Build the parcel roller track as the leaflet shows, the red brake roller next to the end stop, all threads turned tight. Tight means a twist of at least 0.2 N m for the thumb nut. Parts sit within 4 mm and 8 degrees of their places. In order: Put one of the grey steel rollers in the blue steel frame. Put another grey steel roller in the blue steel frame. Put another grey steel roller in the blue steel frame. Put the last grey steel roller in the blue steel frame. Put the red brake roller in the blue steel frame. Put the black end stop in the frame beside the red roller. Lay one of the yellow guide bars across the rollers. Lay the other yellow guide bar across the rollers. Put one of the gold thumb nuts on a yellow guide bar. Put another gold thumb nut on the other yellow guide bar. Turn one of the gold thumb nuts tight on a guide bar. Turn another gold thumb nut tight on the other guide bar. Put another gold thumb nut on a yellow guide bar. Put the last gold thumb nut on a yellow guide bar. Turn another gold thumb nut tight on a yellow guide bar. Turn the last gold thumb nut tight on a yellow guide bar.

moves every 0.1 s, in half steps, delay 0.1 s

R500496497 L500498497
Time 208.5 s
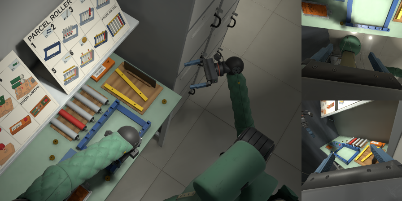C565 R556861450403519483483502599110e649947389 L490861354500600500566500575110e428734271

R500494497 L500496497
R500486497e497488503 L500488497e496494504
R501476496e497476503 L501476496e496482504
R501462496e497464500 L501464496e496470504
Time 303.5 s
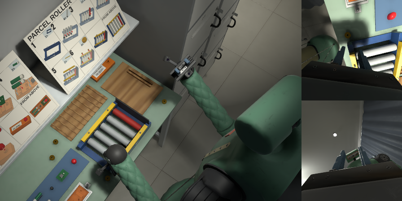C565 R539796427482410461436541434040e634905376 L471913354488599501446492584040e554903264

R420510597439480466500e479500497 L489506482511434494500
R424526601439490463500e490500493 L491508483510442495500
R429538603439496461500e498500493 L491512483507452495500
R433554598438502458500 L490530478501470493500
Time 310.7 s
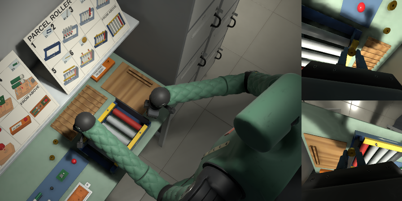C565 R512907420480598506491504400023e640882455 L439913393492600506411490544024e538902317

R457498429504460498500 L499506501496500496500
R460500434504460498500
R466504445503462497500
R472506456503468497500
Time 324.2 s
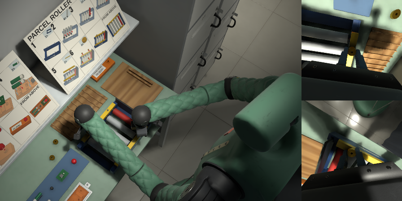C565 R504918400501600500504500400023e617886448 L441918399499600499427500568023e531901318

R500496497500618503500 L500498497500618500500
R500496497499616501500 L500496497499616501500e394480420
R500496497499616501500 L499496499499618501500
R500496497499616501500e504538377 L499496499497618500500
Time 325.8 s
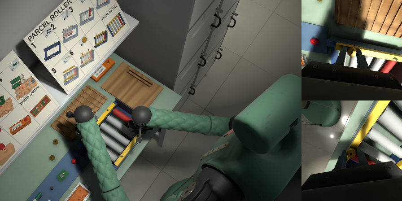C565 R504918400499600501406500466031e624902410 L441918399499600500542500591031e499895291

R501498499499382499500 L503498497499382501500
R501498499499384499500 L501498499500384500500
R501498499499384499500 L503498500500384503500
R503496500499386499500 L503496500500388503500
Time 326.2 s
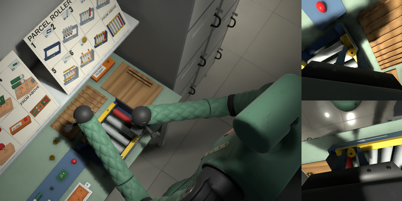C565 R504919400500600501452500412031e622896430 L441918399500600500471500596031e514900303

R501496499499386499500 L503496500500388503500
R501496499500408500500 L503496500499408501500e559494575
R501496499500430500500 L503498500499430501500
R501498499500464500500 L500496497500464503500
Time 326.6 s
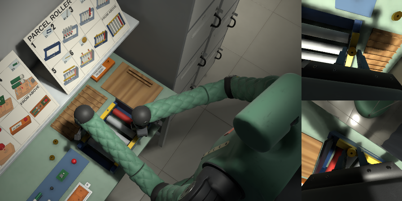C565 R504918400500600501522501402031e617885449 L441918399500600499416500554031e531901319

R500498497499486499500
L498496496500498500500
R500496497
hold
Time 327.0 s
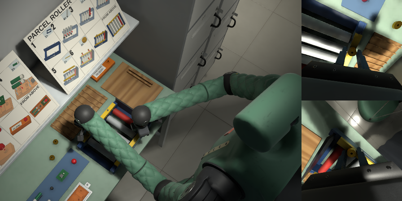C565 R504919400501600500533500406031e616883453 L441918399499600499410500544031e535900322

hold
hold
R500498497501512501483 L500498497500512500483
R500498497501528501500 L500498497500528500500
R501498496500562500500 L500498497500562500500
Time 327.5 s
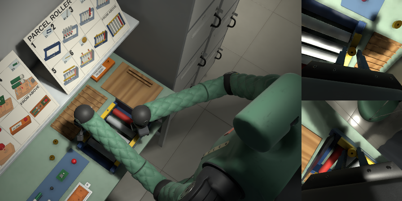C565 R504918400500600500530500405031e616883452 L441918399499600499411500547031e534900322

R500498497500594500500e518542430 L501496499500594500500e423502430
R500498497500612500500 L500496497500612500500
R500498497500616500500 L500496497500616500500
R500498497500618503500 L500496497500618500500
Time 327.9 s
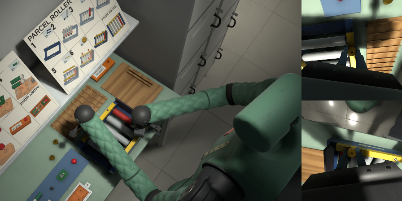C565 R504919400501600500464501407024e621894434 L441918399499600499460500592023e517900305

R500498497500618503500 L499496499499618499500
R500498497500618503500 L499496499497616500500e392468432
R500498497497616503500 L499496499499616501500
R500498497497616503500e496528364 L500496500499616501500
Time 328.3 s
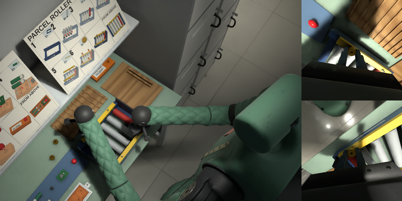C565 R504919400500600501407501464023e623902408 L441918399499600500540500592023e497895290

R500498497499612504500 L500496500499612501500
R500498497500594503500 L500496500499592501500
R500498497499566501510 L500496500499566501510
R500498497497526503508 L501496501499528501508
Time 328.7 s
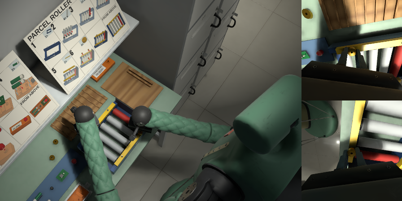C565 R504919400500600501404500528023e622905388 L441918399500600500588500548023e485888283

R500498497497488503500e498498520 L501496501499488501500
R503498500499442501500 L503496503500440500500
R503496503500406500500 L504496501501406501500
R504496501500388500500e497480640 L504496501500388503500
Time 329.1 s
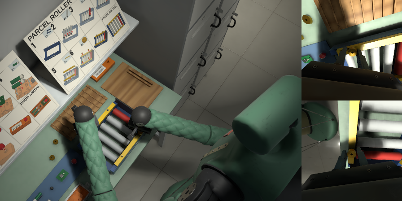C565 R503919400500600500403500524031e623905390 L440918399500600500586500552031e485889284

R503496500500384500500 L504498501499386501500
R503498500499382499500 L503498500500382500500
R500498500499382499500 L501498499501382501500
R501496499499382499500 L501496499500382503500
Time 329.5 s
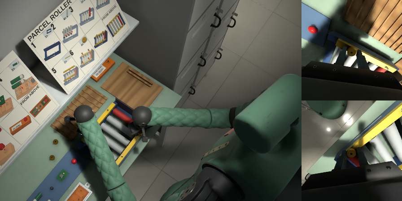C565 R504919400500600501421500438031e623898424 L441918399500600500512500599031e509899298

R501496499499384499500 L501496499499386501500
R503496500499384499500e469444615 L503496500499386501500
R501496501499388499500 L503498500500388503500
R501496501500406500500 L503498500500406503500
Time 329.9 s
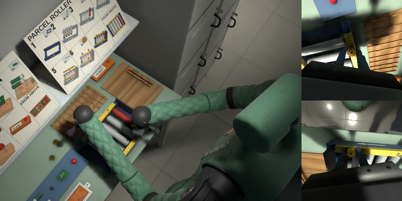C565 R504919400500600500481501402031e619890441 L441918399500600499445500583031e523901311

R501498499500434500483 L501496499499434501483e538492553
R501498496500472500500 L500496497499472501500
R500498494499514499500 L500496497499514501500
R500496497500560500500 L500496494500560500500
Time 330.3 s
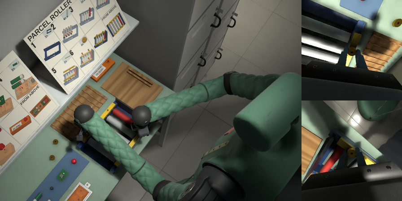C565 R504919400500600501529501404024e616883453 L441918399499600499412500547024e533900321

R500496497500594500500 L500496497500594500500
R500496497499614501500 L498496496500614500500e402496417
R500496497500616503500 L498496496500618500500
R500496497500618503500 L498496496500620500500
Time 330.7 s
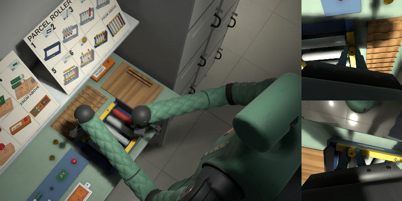C565 R504919400500600500464500407023e621894434 L441918399499600500459500591023e517900305

R500496497499618501500 L499496499499618501500
R500496497499618501500e506540374 L499496499499618501500
R500496497499618501500 L499496499499618501500
R500496497500620503500 L499496499499620501500
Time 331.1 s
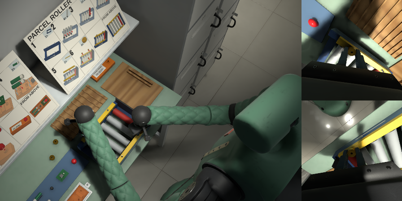C565 R504919400500600501408501462023e623902409 L441918399499600500539500592023e498895290

R500496497500616503500e490522362 L499496501499616501500
R500496497499596504500 L500496500499596501500
R500496497497568503510 L499496501499568501510
R500496497497530503508 L501496501499530501508
